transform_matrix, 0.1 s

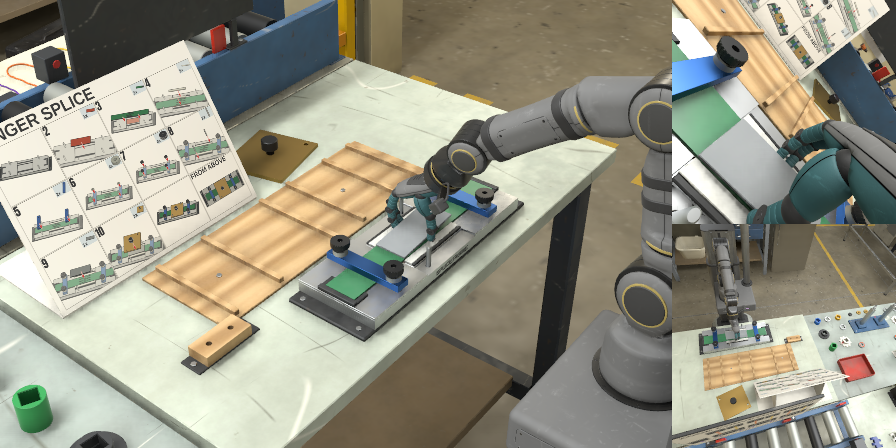R 472 3 43, -1 -8 -100, 100 0 -1, 53, tips 13 4 105, 20 70 106, 5 70 105. Base. Camera -256 1040 953, 53 -62 -58, -77 -64 -2
matrix: -0.001 1.000 -0.005 0.472 0.997 0.001 -0.075 0.003 -0.075 -0.005 -0.997 0.043; gripper: 0.053; thumb: 0.013 0.004 0.105; index: 0.020 0.070 0.106; middle: 0.005 0.070 0.105
base: 0.000 0.000 0.000

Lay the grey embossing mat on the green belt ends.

matrix: -0.001 1.000 -0.005 0.472 0.997 0.000 -0.075 0.003 -0.075 -0.005 -0.997 0.043; gripper: 0.055; thumb: 0.013 0.003 0.105; index: 0.020 0.071 0.106; middle: 0.005 0.071 0.105
